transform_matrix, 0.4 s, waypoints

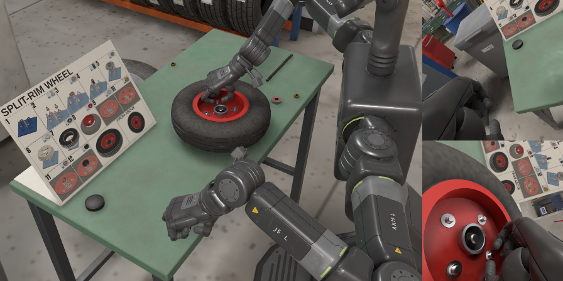R 451 -170 69, 11 -21 -97, 89 45 0, 10, tips 17 29 107, 18 65 107, 6 44 74, -10 40 66, -21 40 59. L 372 421 169, 0 0 -100, -100 0 0, 9, tips 18 -30 106, 18 -65 108, 6 -43 74, -10 -40 66, -22 -39 59. Base. Camera 184 972 940, 18 -73 -66, -97 -24 0
right matrix: -0.439 0.892 0.105 0.451 0.868 0.451 -0.206 -0.170 -0.231 0.001 -0.973 0.069; gripper: 0.010; thumb: 0.017 0.029 0.107; index: 0.018 0.065 0.107; middle: 0.006 0.044 0.074; ring: -0.010 0.040 0.066; little: -0.021 0.040 0.059
left matrix: 0.000 -1.000 -0.002 0.372 -1.000 0.000 0.001 0.421 -0.001 0.002 -1.000 0.169; gripper: 0.009; thumb: 0.018 -0.030 0.106; index: 0.018 -0.065 0.108; middle: 0.006 -0.043 0.074; ring: -0.010 -0.040 0.066; little: -0.022 -0.039 0.059
base: 0.000 0.000 0.000

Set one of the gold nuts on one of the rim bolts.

right matrix: -0.447 0.888 0.102 0.446 0.868 0.459 -0.188 -0.148 -0.214 0.005 -0.977 0.113; thumb: 0.017 0.030 0.107; index: 0.017 0.064 0.107; ring: -0.010 0.041 0.066; little: -0.021 0.039 0.059
left matrix: 0.000 -1.000 -0.003 0.372 -1.000 0.000 0.001 0.421 -0.001 0.003 -1.000 0.170; gripper: 0.010; index: 0.018 -0.064 0.108
